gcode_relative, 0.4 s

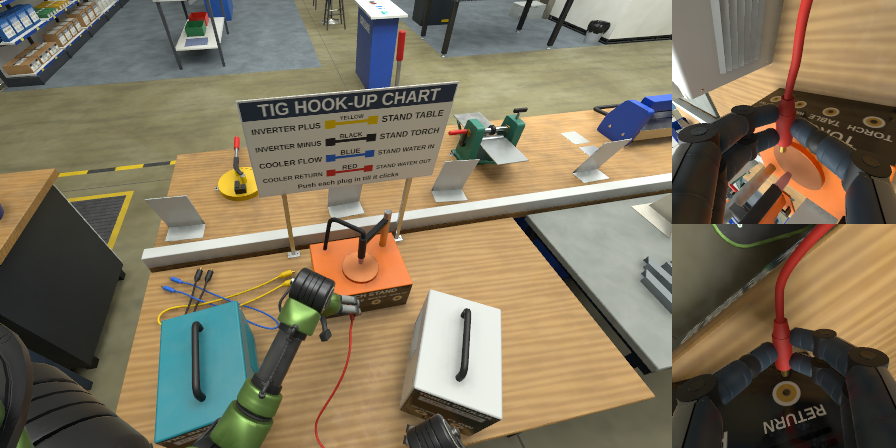R 259 -165 69, 22 22 -95, 13 96 25, 8, tips 0 -14 144, 12 12 146, -12 11 146. L 493 40 219, 35 -58 -74, 0 79 -62, 8, tips 0 14 145, 12 -12 145, -12 -10 146. Base. Camera 109 12 978, 66 11 -74, 17 -99 0

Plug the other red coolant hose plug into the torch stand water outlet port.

T1 G91 G1 X21.6 Y-3.6 Z0.5 A0.1 B-0.2 C-0.3 S0.0
T2 G91 G1 X0.3 Y0.3 Z-0.1 A0.0 B0.0 C0.0 S0.0
